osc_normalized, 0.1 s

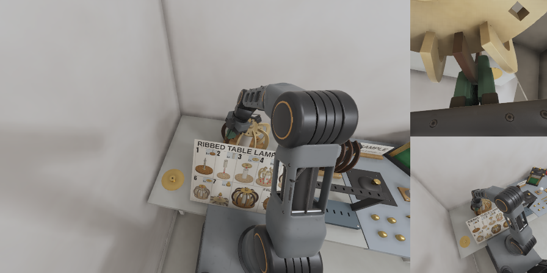R 477 136 175, -16 21 -96, -80 -59 0, 5. Base. Camera 14 179 737, 61 10 -79, 17 -99 0

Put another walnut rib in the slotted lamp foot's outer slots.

[0.000, 0.000, 0.000, 0.000, 0.000, 0.000, 0.58, 0.000, 0.000, 0.000]
